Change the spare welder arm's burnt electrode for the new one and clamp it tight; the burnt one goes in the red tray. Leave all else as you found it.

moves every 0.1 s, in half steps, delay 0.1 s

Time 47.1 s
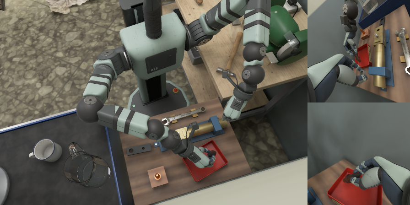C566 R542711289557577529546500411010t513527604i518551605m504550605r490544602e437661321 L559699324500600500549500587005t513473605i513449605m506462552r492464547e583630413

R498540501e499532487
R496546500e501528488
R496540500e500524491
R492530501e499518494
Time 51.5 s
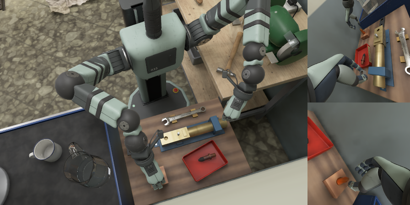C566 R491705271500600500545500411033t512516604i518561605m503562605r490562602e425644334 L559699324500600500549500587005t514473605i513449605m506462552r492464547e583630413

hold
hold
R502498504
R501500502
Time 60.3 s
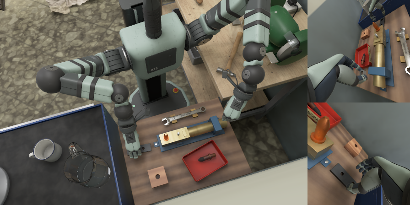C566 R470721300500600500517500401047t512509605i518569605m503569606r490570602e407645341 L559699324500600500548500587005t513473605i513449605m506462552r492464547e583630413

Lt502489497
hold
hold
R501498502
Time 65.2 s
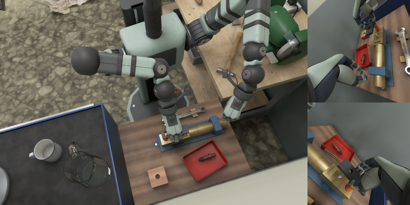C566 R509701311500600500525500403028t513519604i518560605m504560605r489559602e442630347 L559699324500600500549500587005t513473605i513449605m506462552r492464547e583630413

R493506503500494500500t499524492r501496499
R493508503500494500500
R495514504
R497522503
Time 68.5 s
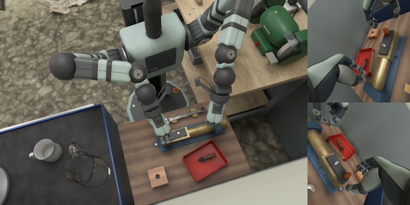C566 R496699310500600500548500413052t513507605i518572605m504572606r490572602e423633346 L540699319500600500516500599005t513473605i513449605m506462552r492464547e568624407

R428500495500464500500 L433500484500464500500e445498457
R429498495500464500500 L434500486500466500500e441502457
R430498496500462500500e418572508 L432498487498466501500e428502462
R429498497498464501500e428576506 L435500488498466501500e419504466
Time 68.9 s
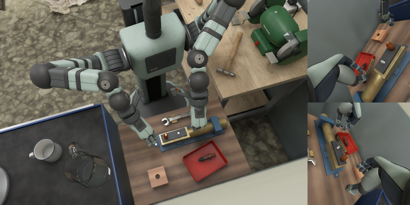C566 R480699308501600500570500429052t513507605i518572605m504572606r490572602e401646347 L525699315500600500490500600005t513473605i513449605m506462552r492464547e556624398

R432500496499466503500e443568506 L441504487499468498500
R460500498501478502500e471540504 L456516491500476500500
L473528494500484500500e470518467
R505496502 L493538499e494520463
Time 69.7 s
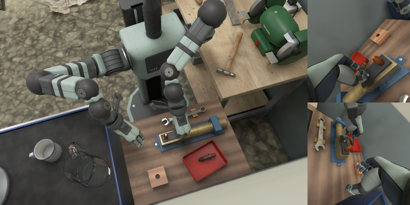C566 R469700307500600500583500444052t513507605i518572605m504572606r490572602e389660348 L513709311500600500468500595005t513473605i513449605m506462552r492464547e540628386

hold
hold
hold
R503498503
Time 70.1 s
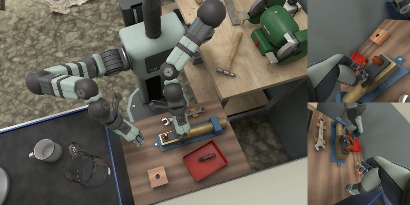C566 R469699307500600500583500444052t513507605i518572605m504572606r490572602e389660348 L513709311500600500468500595005t513473605i513449605m506462552r492464547e540628386

hold
hold
L503504503
L505508502
L503510503t502488496i502511496
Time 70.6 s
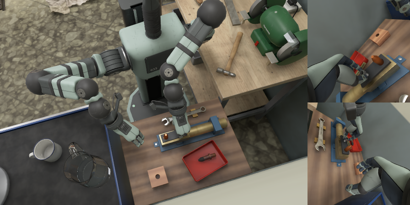C566 R469699307500600500583500444052t513507605i518572605m504572606r490572602e389659348 L513709311500600500468500595005t513473605i513449605m506462552r492464547e540628386

L502508504
L502508504
L502508504500506500500
L503504501501544502500
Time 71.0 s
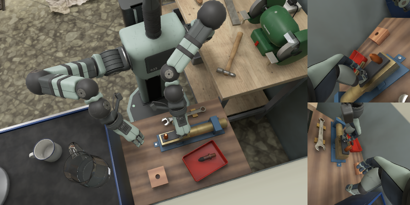C566 R469699307500600500583500444052t513507605i518572605m504572606r490572602e389659348 L513712312500600500468500595005t514473605i513449605m506462552r492464547e540629385

L503500501501584502500
L505500502499602503500
L505500502498600501500
L503500501498564501500t499489497
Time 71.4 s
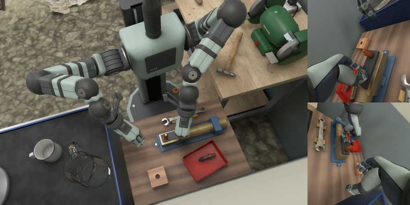C566 R469699307500600500583500444052t513507605i518572605m504572606r490572602e389659348 L514712311500600500528500596005t515473604i513449605m506462552r492464547e556630386

L503500501500524500500
hold
hold
L503500503t498492498i501509498
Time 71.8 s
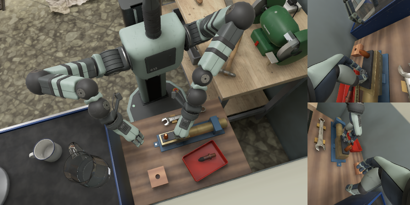C566 R469699307500600500583500444052t513507605i518572605m504572606r490572602e389660348 L514712311500600500546500589005t515473605i513449605m506462552r492464547e563632385

Lt499497499i500503499
Lt501500500i500500499
Lt500501500i500500499
Lt500501500i500499500
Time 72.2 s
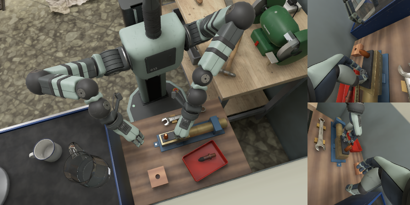C566 R469699307500600500583500444052t513507605i518572605m504572606r490572602e389660348 L514712311500600500546500589007t516474605i513447605m506462552r492464547e563632385

Lt499502500
Lt499504500i500497500
Lt500506500i501496500
Lt500506500
Lt500505500i500499500
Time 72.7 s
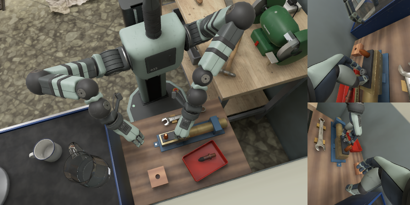C566 R469699307500600500583500444052t513507605i518572605m504572606r490572602e389660348 L514712311500600500546500589013t515478605i513443605m506462552r492464547e563632385

L503498501
L512496497t500501500
L522494495t500499500m500501502r500501502
L526496508t499499500m500501506r500501504
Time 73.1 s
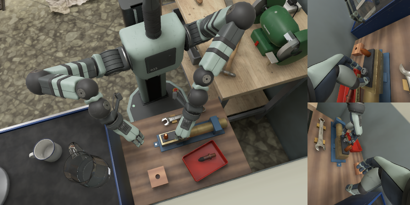C566 R469699307500600500583500444052t513507605i518572605m504572606r490572602e389660348 L516711310500600500546500589016t515481605i513443605m506462552r492464547e564632385

L519498527t498499500i500499500m500502506r500502506
L498498529m500501506r500501505
L475498522t498499500m500500504r500501504
L463500521r500500503
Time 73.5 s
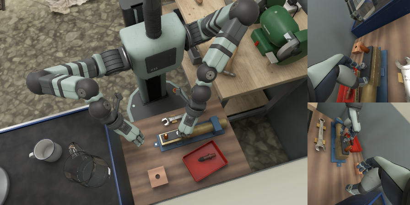C566 R469699307500600500583500444052t513507605i518572605m504572606r490572602e389660348 L518711314500600499545501589015t514480605i512441605m506464560r492466553e566631388

L457500522i501503500
L455500494i502509500
L467498460i501509500
L496500458i500503500m500500501
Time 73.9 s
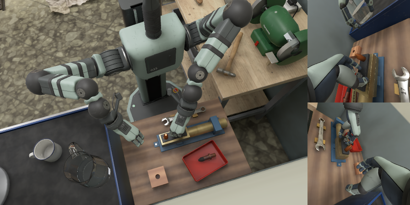C566 R468699307500600500583500444052t513507605i518572605m504572606r490572602e388660348 L509711313500600500545500589014t513479605i513442605m506464561r492466555e561631387

L527502472i500499500
L539498480
R504498505 L544498485t493499500
L545498513t491496500
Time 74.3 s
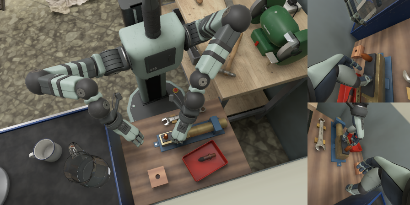C566 R469699307500600500583500444052t513507605i518572605m504572606r490572602e389659348 L512711308500600500546500589020t522485605i513442606m506464562r492466555e560633383

L538500544t490492499e539492533
L506500548t497497499
L475496533t500499500
L465498525t502501500
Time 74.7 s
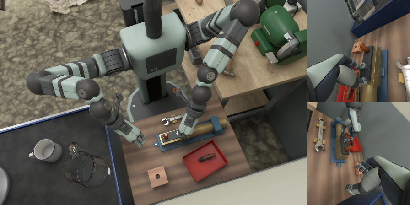C566 R470699307500600500583500444052t513507605i518572605m504572606r490572602e389660348 L518711314500600499545501589014t511479604i512441606m506464562r492466555e566632388

L457500522i501503499
L457500493i502510499
L468498458i501509499
L497500455i500502500
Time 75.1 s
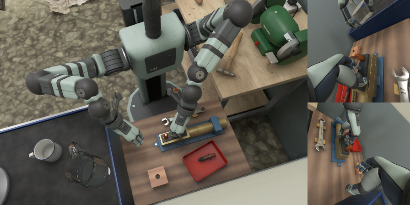C566 R469699307500600500583500444052t513507605i518572605m504572606r490572602e389660348 L509711313500600499546500589015t513480605i513442605m506464562r492466555e561631386

L527502472
L538498483
L543498487t493499499i500499500
L545500513t491496499
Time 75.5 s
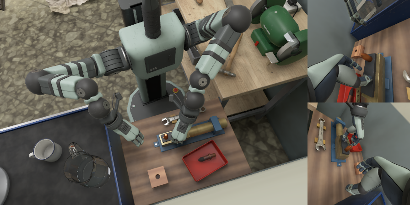C566 R469699307500600500583500444052t513507605i518572605m504572606r490572602e389659348 L512711308500600500546500589020t522485605i513443605m506464562r492466555e561633383

L538500544t490492499
L506498548t497497500
L477496532t500499500
L465498525
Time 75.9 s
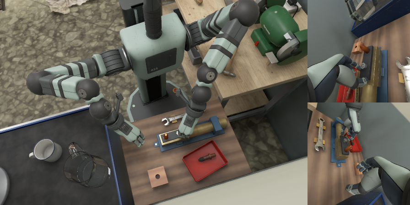C566 R470699307500600500583500444052t513507605i518572605m504572606r490572602e389660348 L518712314500600499545501589015t511479604i512441605m506464562r492466555e566631388

L455500522
L457500493i502510499
L469498457t500501500i501509499
L497500455i500503500
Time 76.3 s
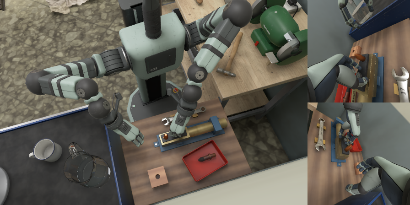C566 R469699307500600500583500444052t513507605i518572605m504572606r490572602e389660348 L509711313500600500546500589014t512479604i513442605m506464562r492466555e561631387

L526502475i500499500
L538500483
L544500485t493499500
L547500512t491496500
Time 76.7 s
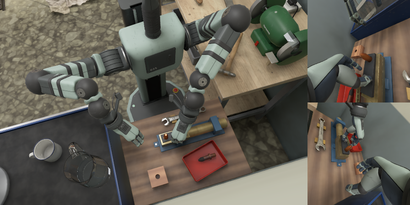C566 R469699308500600500583500444052t513507605i518572605m504572606r490572602e389659348 L514712308500600500546500589021t519486605i513442605m506464562r492466555e561633383

L538500544t491492499
L506498548t498497499
L477498532t499499500e496496506
L464498523t501501500
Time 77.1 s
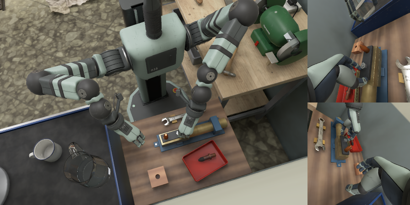C566 R469699307500600500583500444052t513507605i518572605m504572606r490572602e389660348 L518712314500600499545501589014t511479604i512441605m506464562r492466555e565631388

L455500522i501503500
L457500493t501501500i502510499
L468498459i502509499
L497500455i500503500
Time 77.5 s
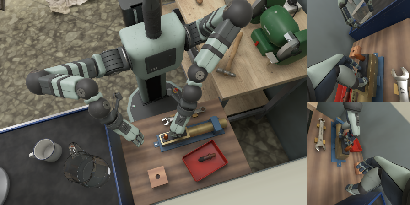C566 R469699307500600500583500444052t513507605i518572605m504572606r490572602e389660348 L509712313500600500546500589014t512479604i513442605m506464562r492466555e561631387

L527502472i500499500
L538500483
L543498483t493498500
L539498498t491497500
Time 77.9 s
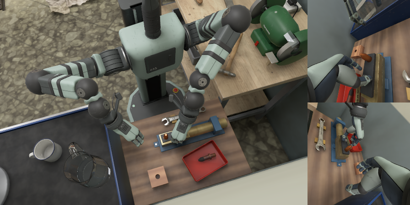C566 R469699307500600500583500444052t513507605i518572605m504572606r490572602e389659348 L512712308500600500546500589019t522485605i513442605m506464562r492466555e560633383

L526498514t489491499
L511498519t496496499
Lt498499500
Lt501501500
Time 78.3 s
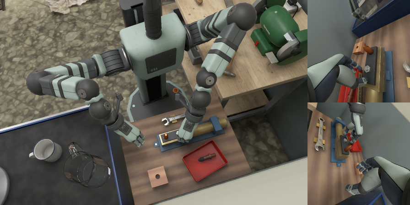C566 R469700307500600500583500444052t513507605i518572605m504572606r490572602e389660348 L517712309500600500546500589013t511478604i513442605m506464562r492466555e564633385

L500498504t502501500
hold
L502498504
L501496508
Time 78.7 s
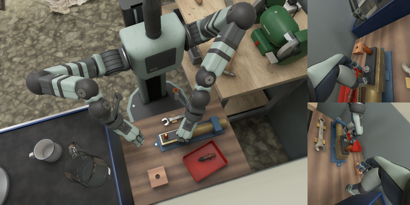C566 R469699307500600500583500444052t513507605i518572605m504572606r490572602e389660348 L517712309500600500546500589014t512479604i513442605m506464562r492466555e564633385

L507496521
L512498532
L498500529
L477500521
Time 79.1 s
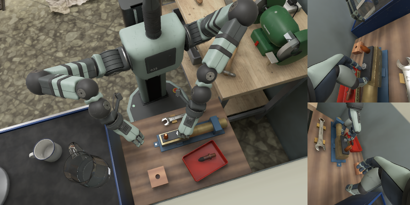C566 R469699307500600500583500444052t513507605i518572605m504572606r490572602e389660348 L518711314500600500545500589014t512479604i513442605m506464562r492466555e566632388

L463500521
L453500521
L444502497i501504500
L460506461i501506500
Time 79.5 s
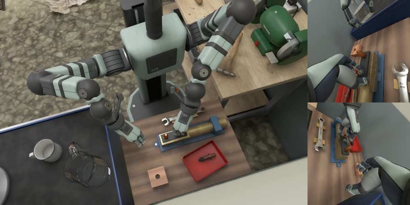C566 R469699307500600500583500444052t513507605i518572605m504572606r490572602e389660348 L512711316500600499545501589015t512479604i512439605m506464562r492466555e563630389

L495502454i500502500
L529500472
L541498484i500499500
L543498487t494500500
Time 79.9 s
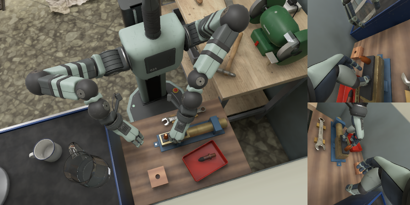C566 R469700307500600500583500444052t513507605i518572605m504572606r490572602e389660348 L510711308499600500546500589014t521480604i513443605m506464562r492466555e559632383

L545502517t491500500
L538508546t489498500
L508500547t496499500
L477496532t499500500
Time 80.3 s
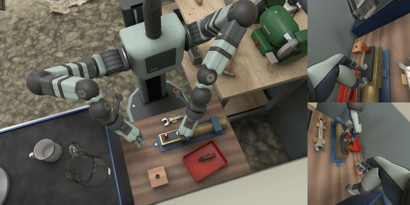C566 R469700306500600500583500444052t513507605i518572605m504572606r490572602e389660348 L518712313500600500545500589015t512480604i513442605m506464562r492466555e565632387

L463498525t502500500e486496498
L455498522i501505500
L457500493i502511499
L469498457i501509499
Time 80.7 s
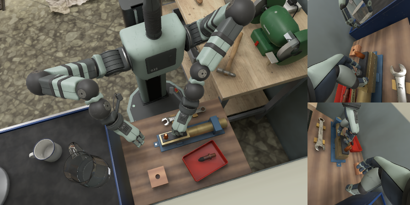C566 R469700307500600500583500444052t513507605i518572605m504572606r490572602e389660348 L511711316500600500546500589016t513479604i512439606m506464562r492466555e563630388

L497500455i500502500
L525502473i500499500
L536498484
L539500485t494499500
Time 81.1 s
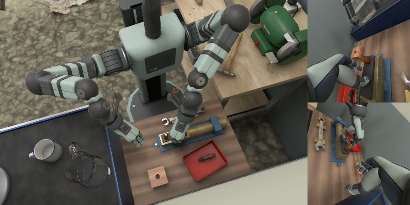C566 R469700307500600500583500444052t513507605i518572605m504572606r490572602e389660348 L510711308499600500546500589015t520480604i513443605m506464562r492466555e559633383

L538504501
L529506520t490496499
L512500521t496498500
Lt500499500
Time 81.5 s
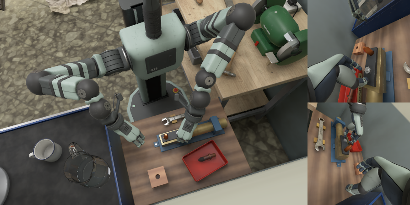C566 R469700306500600500583500444052t513507605i518572605m504572606r490572602e389660348 L517712309500600500546500589014t511479604i513442605m506464562r492466555e563633385

Lt502501500
Lt502501500
hold
hold
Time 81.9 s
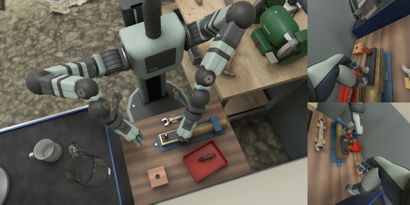C566 R469699307500600500583500444052t513507605i518572605m504572606r490572602e389660348 L517711310500600500546500589014t512480604i513442605m506464562r492466555e564632386

hold
Rt500496501i501505501m500503500r500494499
Rt500490500i501510500m501508500r500477491
Rt500485499i502514499m501514500r501464471 L502498504
Rt500487498m502514499r502471459
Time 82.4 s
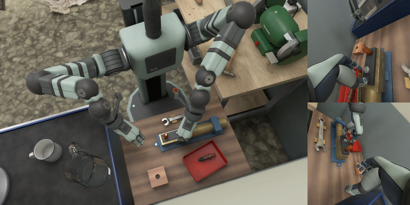C566 R469699307500600500583500444061t513503605i518577606m504575606r489563600e389660348 L517711310500600500546500589014t513480604i513442605m506464562r492466555e564632386

Ri501507498r502487465
Rr501498482
Rm500502500r500500494
Ri500501500
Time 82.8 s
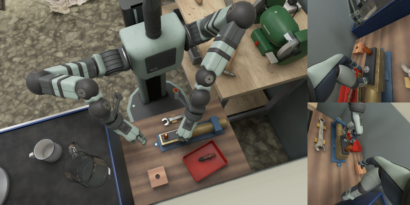C566 R469699307500600500583500444081t513490603i520588604m506589605r492534557e389660348 L517711310500600500546500589014t513480604i513442605m506464562r492466555e564632386

R504498505t500505501i500497501m500498500r500500499 L501498502
R533498520498512501500t500509501i500490501m500494500 L501478502
R570498543498528501500t500511501i500488501m500491500 L502452504
R592498557499534498500t500511500i500488500m500490500 L514442507
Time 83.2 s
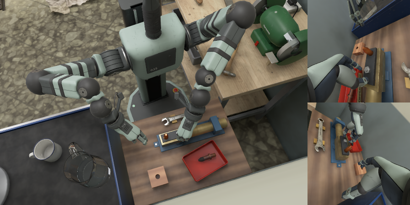C566 R472699308500600500581500441079t513494604i520585605m505587605r492534556e390657348 L516710310500600500546500589014t513480604i513442605m506464562r492466555e564632387

R597498559499536498500t500511500i500489500m500489500 L527448512
R595500556500536500500t500511500i500489500m500489500e613416493 L550468519
R593498555499536498500t500512500i500489500m500489500e629422503 L574486523500502500500
R595498554499536498500t500506500i500495500m500489500e637430517 L588496528
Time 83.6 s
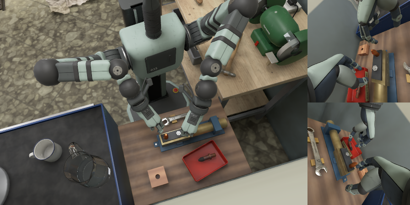C566 R491699320500600499563499422051t513508604i520569605m505574605r492534556e410639346 L522699312500600500546500589014t513480604i513442605m506464562r492466555e567629394

R595498554499536498500t500504500i500495500m500490500 L591500531500502500500
R590500554499536498500t500503500i500496500m500495500 L591498531500502500500
R583504552499532498500t500503500m500497500 L590498529500502500500
R559524537499524498500t500501500i500499500m500499500 L588498530500502500500
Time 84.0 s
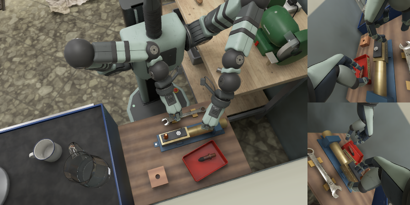C566 R514700333500600499537499407033t513516604i520561605m505562605r492534556e447625356 L544699319499600499547501588014t513480604i513442605m506464562r492466555e582632406

R531546521499514498500t500508499i500496500m500495499r500500499 L586500529502502499500e547522540
R510560507t500501500i501500500m500499500r500499500 L557500518
R500568500i500501500r500500501
R496570500500500500500t500498500r500500501 L498498501
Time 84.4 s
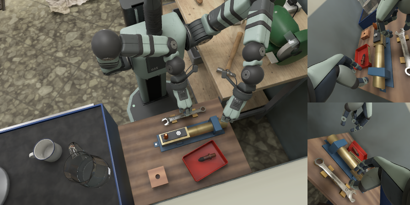C566 R521708338500600498529498404025t513520604i520558605m505558605r492534555e458626356 L560699324499600500548501588014t513480604i513442605m506464562r492466555e588635412

R494568501e543528474
R496546502
hold
hold
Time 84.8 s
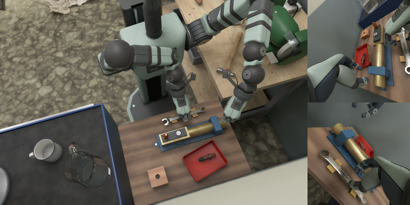C566 R521722337500600498529498404029t513519604i520560605m505560605r492534556e466631352 L560699324500600500548500588014t513480604i513442605m506464562r492466555e588635413

R496498502
hold
hold
L496498500
